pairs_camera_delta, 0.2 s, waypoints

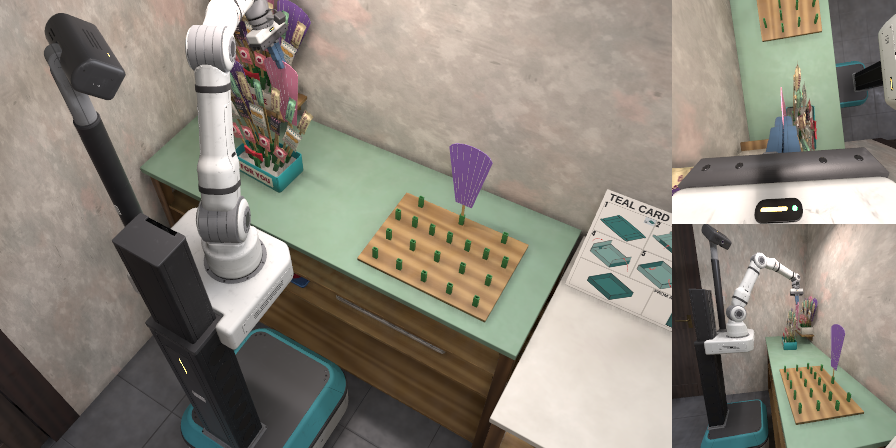R -155 -454 1832, 35 72 60, -58 67 -47, 0. Base. Camera 1566, -5 -62 -78

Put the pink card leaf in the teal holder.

position x=-41 y=-17 z=+16 rotation rx=-0.2 ry=+0.3 rz=+1.1 | base forward=+0 left=+0 turn_left=+0.0
